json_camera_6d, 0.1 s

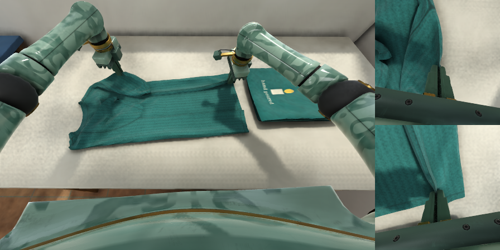R 186 -195 645, -2 32 95, -14 -94 32, 2. L -285 -223 619, 1 39 92, 16 -91 38, 3. Base. Camera 1310, 0 -47 -89
{"right": {"position": [0.186, -0.195, 0.645], "rotation": [-0.990, 0.122, -0.065, -0.136, -0.939, 0.316], "gripper": 0.002}, "left": {"position": [-0.285, -0.223, 0.619], "rotation": [-0.987, -0.143, 0.075, 0.161, -0.910, 0.383], "gripper": 0.003}, "base": [0.000, 0.000, 0.000]}

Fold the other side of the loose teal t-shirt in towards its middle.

{"right": {"position": [0.186, -0.192, 0.642], "rotation": [-0.990, 0.123, -0.062, -0.136, -0.947, 0.292], "gripper": 0.000}, "left": {"position": [-0.289, -0.219, 0.603], "rotation": [-0.979, -0.182, 0.092, 0.204, -0.909, 0.364], "gripper": 0.000}, "base": [0.000, 0.000, 0.000]}
